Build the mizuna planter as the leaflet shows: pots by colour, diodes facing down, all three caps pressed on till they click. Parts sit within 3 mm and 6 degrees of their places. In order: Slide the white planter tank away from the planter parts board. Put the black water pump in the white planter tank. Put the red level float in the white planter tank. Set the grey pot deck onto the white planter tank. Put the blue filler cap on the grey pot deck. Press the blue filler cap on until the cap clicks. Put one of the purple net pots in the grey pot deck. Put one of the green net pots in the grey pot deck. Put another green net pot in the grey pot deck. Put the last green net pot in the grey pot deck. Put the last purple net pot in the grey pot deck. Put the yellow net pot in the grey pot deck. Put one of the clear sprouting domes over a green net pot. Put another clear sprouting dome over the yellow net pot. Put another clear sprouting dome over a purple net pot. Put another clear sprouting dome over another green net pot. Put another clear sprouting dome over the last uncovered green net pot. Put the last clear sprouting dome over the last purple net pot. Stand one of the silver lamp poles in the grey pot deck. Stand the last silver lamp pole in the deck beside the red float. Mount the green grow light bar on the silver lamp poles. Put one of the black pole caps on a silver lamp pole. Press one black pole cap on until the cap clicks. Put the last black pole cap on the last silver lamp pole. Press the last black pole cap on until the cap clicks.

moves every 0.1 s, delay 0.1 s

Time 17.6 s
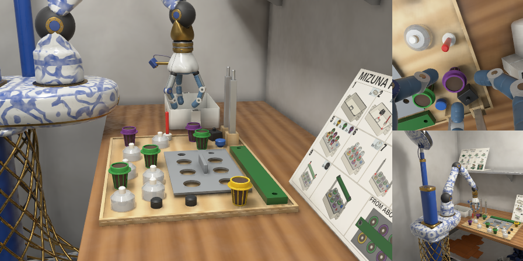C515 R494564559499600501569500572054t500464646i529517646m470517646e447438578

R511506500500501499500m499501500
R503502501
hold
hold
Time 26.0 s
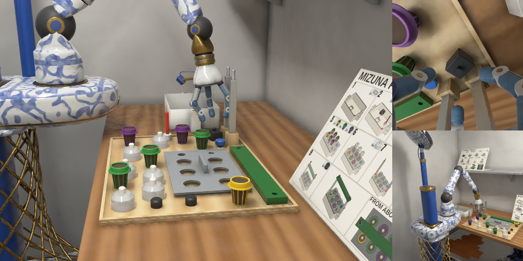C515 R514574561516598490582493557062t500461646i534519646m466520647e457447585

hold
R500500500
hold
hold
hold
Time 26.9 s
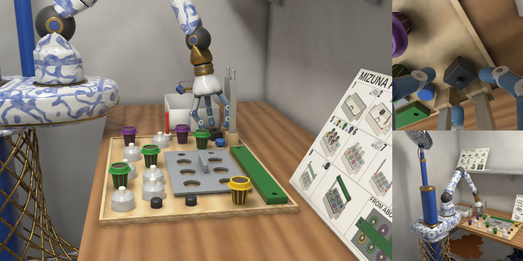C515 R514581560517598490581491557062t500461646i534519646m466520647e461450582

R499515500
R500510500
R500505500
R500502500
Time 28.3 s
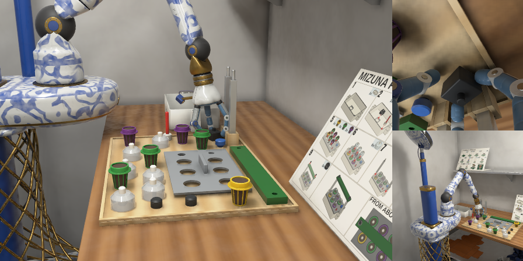C515 R514587560518598490581491557049t500467646i528516646m472516647e465454580

Rt500504501i501500500
Rt500504501m500501500
Rt500504501
Rt500506500
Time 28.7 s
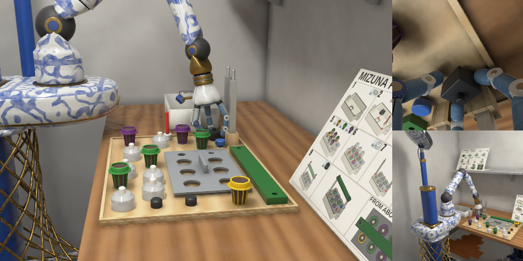C515 R514587560518598490581491557046t500472647i528516647m472516647e465454580

Rt500506500
Rt500506500
Rt500506500
Rt500502500i499500500m501499500
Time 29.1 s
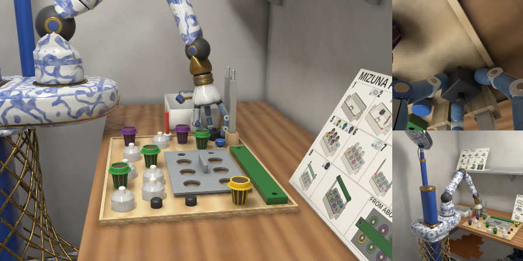C515 R514587560518598490581491557042t500478647i529516647m472516647e465454580

Rt500503498i495497499m506497498
Rt500504497i493496498m508496497
Rt500503498i494497498m506497498
Ri494497498m505497498
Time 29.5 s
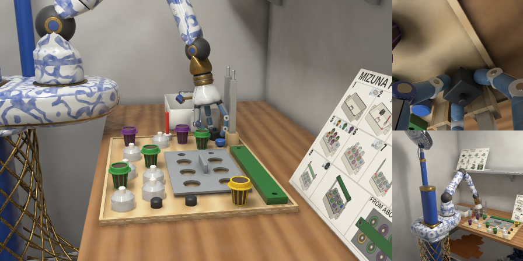C515 R514587560518598490581491557038t500482646i528515647m474515646e465454580

Rt500504499i492497498m506496499
Rt500504498m507496498
Rt500505498
R500498500i492496498
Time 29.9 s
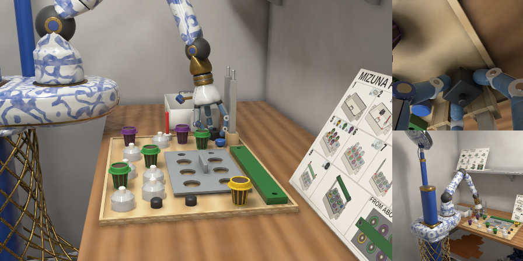C515 R514587560518598490581491557037t500482646i527515646m474514646e465454580

R500492500i492496497m508497497
R497484500i491496497
R487478502500501500500
R477474506500503500500t500505498i491496497
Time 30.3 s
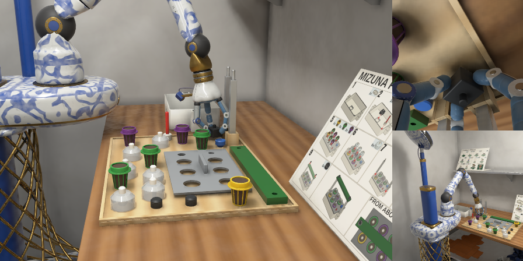C515 R514584560518598490581491557036t500482646i527515646m475514646e463452581

R471471516500505500500i490495497m509496498
R470469529500506501500t500506497i489495496m510495497e462477532
R474472540500506501500e461483540
R480477547500507501500
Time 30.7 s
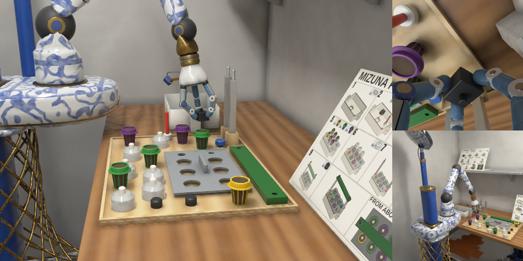C515 R503571567517598490585491552036t500482646i527515646m475514646e450441588

R485483551500508501500m510496496
R488487555500508501500
R491492556500508501500
R494496556500508501500
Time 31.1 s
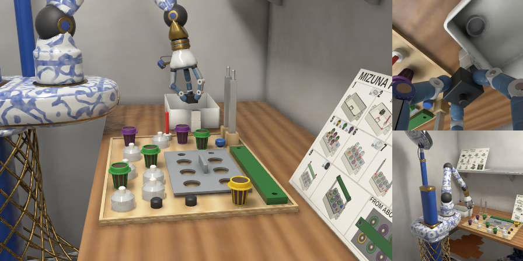C515 R496564585516598488589491544035t500482645i527515646m475514646e435438604

R496500556500508501500
R498504556501507501500
R499512555501507501500e492523534
R500518551500506500500
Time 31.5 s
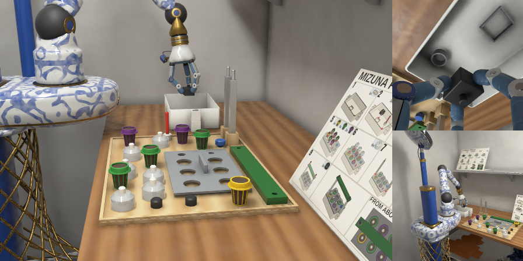C515 R493563609513598486594492533035t500482645i527515646m475514646e428444619

R500524540500504500500
R501526526501503500500
R502523513
R501517506
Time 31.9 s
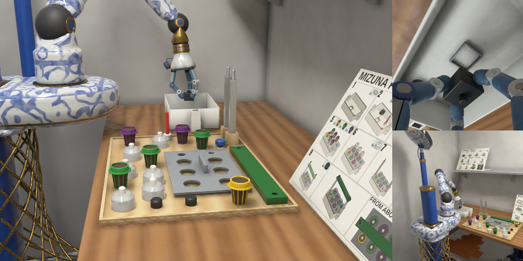C515 R493573629511598484597493525035t500482645i527515646m475514646e427455631

R500509501
hold
R500500499
hold
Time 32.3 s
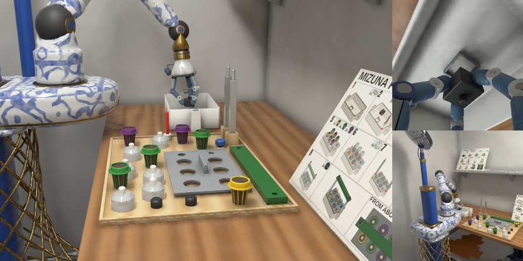C515 R494577631512598485597492524035t500482645i527515646m475514646e429458633

R500501499500501500500
R500505499500501499500
R500510500500501499500
R499513500500502499500
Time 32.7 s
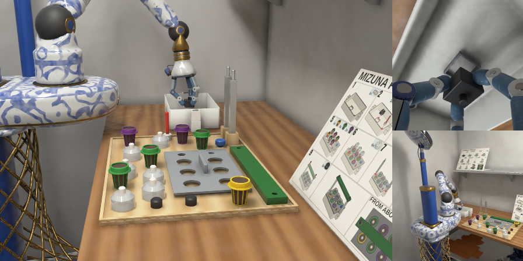C515 R494578631512598485597492524035t500482645i527515646m475514646e430458633

R500514500
R500512499
R500509499
R500506500
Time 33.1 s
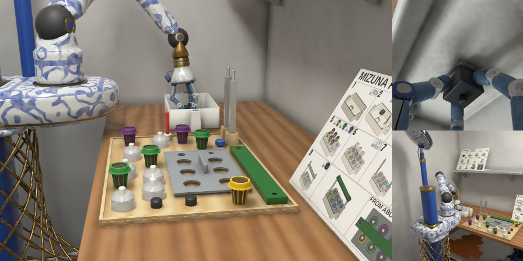C515 R494584630512598484597491522035t500482645i527515646m475514646e431462635

R500505500t500505499i488494496
hold
R499502500
hold
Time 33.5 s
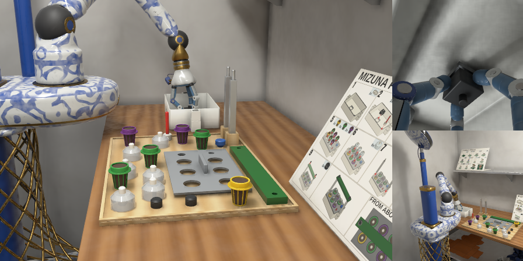C515 R494586630513598485597491522035t500482646i527515646m475514646e432463635

hold
R500501500t500503499i494497499m506498499
Rt500499500i500499500m501500500
R501501500i501500500m499500500
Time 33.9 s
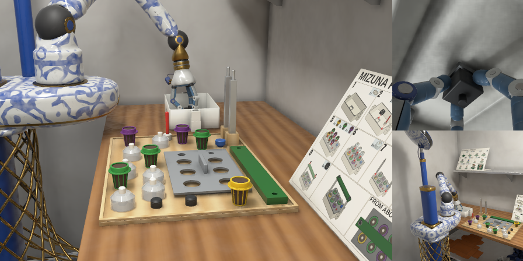C515 R494586631513598485597491522036t500482646i527515646m474514646e432463635

Rt500498500i502501500m499501500
Rt500498499i502502500m499501499
Rt500497500i503502501m498502500
Rt500487500i509506501m493505500
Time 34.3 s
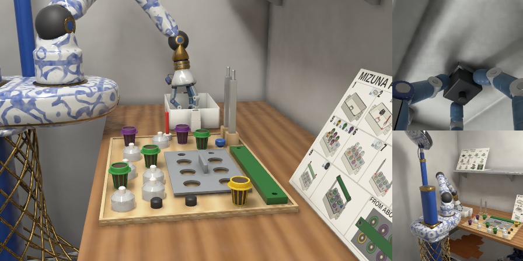C515 R494586631513598485597491522040t500480646i528515645m472515646e433463635

Rt500486501m493506501
R501498500t500488500i504504500m495504500
R502498500i500501500m499501500
Ri497499500m502499500
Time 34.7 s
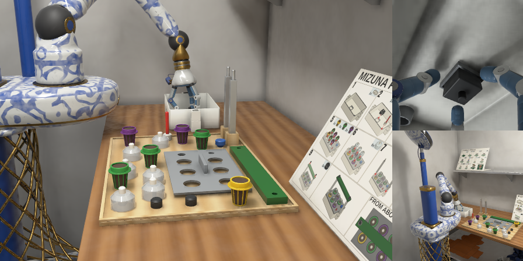C515 R494586631513598485597491522060t500466647i535520646m466520647e433463635

R501499500i496498500m503498500
Ri496498500
Rm502499500
hold
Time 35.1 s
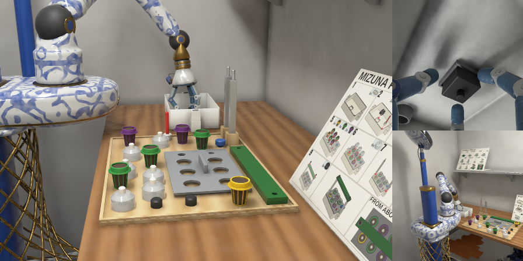C515 R495586631513598485597491522056t500465646i531518646m469518646e433463635

hold
R500499500
hold
R500498500
R500498500
R499497500
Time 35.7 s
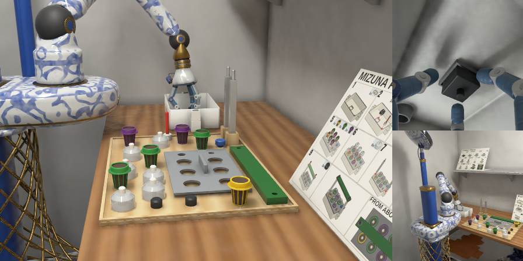C515 R495585631513598485597491522055t500465646i531518646m469518646e433463635

R500496500
R500496500
hold
hold
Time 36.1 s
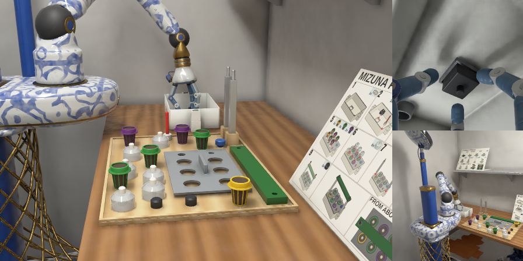C515 R495584631513598485597491522055t500465646i531518646m469518646e432462634

hold
R500491499
R500481498
R497473489501500500500
R495470478501500501500
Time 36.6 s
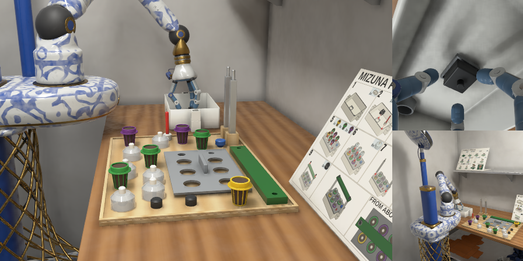C515 R495580630513598485597491522055t500465646i531518646m469518646e431459633

R493471465502500502500e495471476
R492474456502499503500
R491477451502499503500
R490479449502499503500
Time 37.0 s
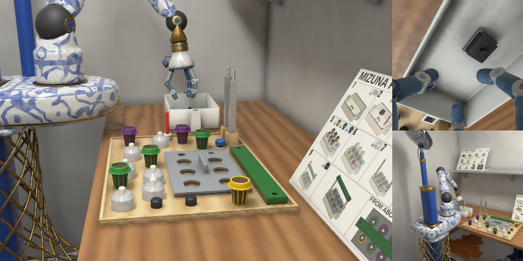C515 R492568617511599488597492523055t500465646i531518646m469518646e429447622

R490482448503499503500
R490484447503499504500
R490486447503499504500
R489488447503499504500
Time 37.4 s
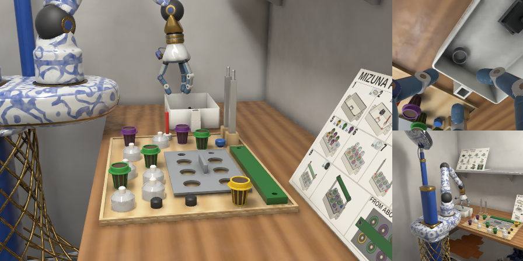C515 R487560595507600493597495524055t500465646i531518646m469518646e429436605

R489491446502499503500e502491471
R490495446502499503500
R490500450502499503500
R492505456
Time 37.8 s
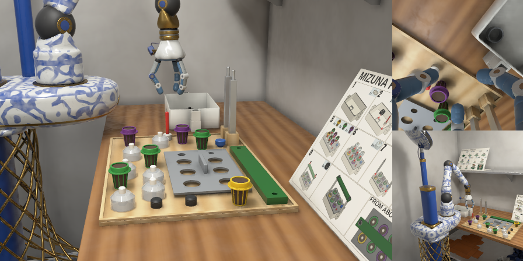C515 R482556573503600498597498526055t500465646i531518646m469518646e430431591

R494511470500500501500
R497514483
R499510493
hold
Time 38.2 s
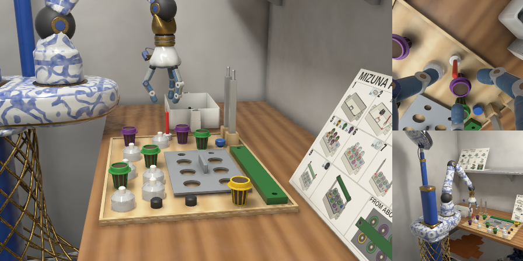C515 R480560560501600500597499526055t500465646i531518646m469518646e436432585

hold
hold
hold
hold
hold
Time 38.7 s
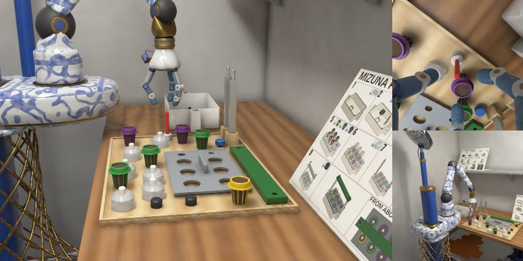C515 R480561559501600500597499526055t500465646i531518646m469518646e437433585

R501499500
hold
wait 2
R500502500t500505500i496497500m505497500
R499504500t500511500i491495500m509494500
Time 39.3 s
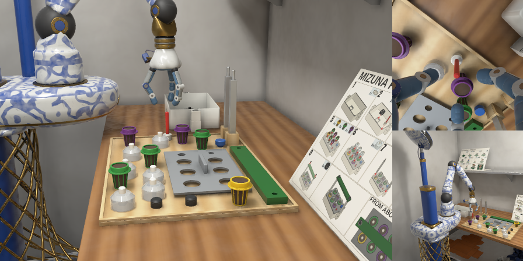C515 R480560559501600500597499526055t500465646i530518646m469518646e437433585

R499506499t500512500i490494500m510494500
R499508499t500501500i499499500m502499500
R500512499500499500500t500504499i494496498m507497498
R500514499t500503500i497498500m503498500
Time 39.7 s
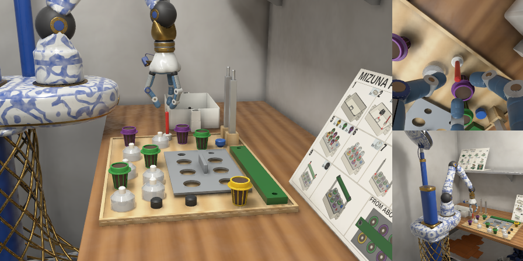C515 R480564559501600500596499526037t500474647i523513646m477513647e439434584

R500514499t500504499i497498499m503498499
R500513500t500505498i494497498m505497498
R500511500t500499500i501501500m499500500
R500508500t500502500i498499500m503498500
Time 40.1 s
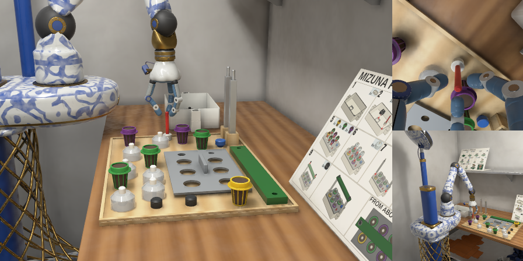C515 R480570559501600500596500527026t500479645i518510645m482510645e445437583

R500504500t500498502i502501502m498501502
Rt500500501i499499500m501500500
Rt500504499i494497498m506497498
Rt500501500i500500501m499501500
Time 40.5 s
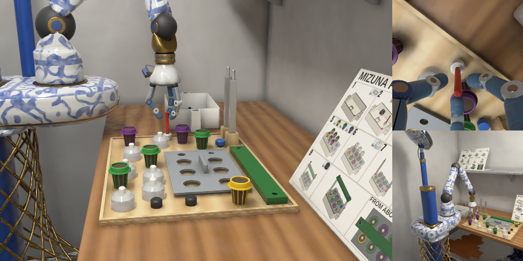C515 R480571559501600500596499527027t500478647i519511646m482510646e446438583

Rt500502500i500500501m500500501
Rt500503501i499499502m501499502
Ri497498501
Rt500504500i496498500m504498500
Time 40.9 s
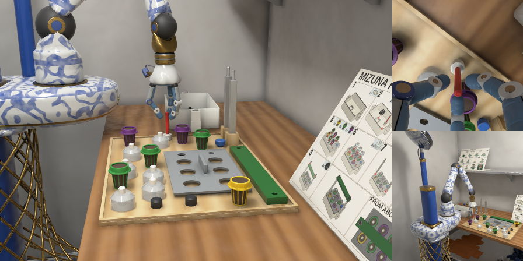C515 R480571559501600500596499527022t500481646i517510647m484509647e446438583

Rt500505500i495497500m505497500
Rt500505500i495497500m505497500
Rt500505500i495497500m505497500
Rt500505500i495497500m505497500
